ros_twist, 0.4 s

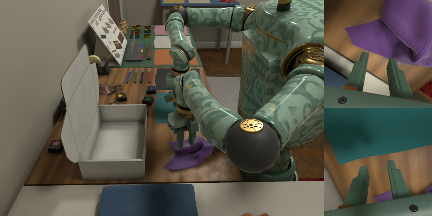R 391 -47 96, 0 -1 -100, -100 2 0, 29. L 388 187 96, -1 0 -100, -90 -43 0, 30. Base. Camera 470 786 648, -1 -82 -57, -100 1 0

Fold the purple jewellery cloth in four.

right_twist: {linear: {x: 0.026, y: 0.176, z: 0.002}, angular: {x: 0.01, y: -0.01, z: 0.00}}
right_gripper: {position: 0.026}
left_twist: {linear: {x: 0.054, y: 0.034, z: -0.004}, angular: {x: 0.00, y: 0.02, z: -0.72}}
left_gripper: {position: 0.026}
cmd_vel: {linear: {x: 0.000, y: 0.000}, angular: {z: 0.000}}
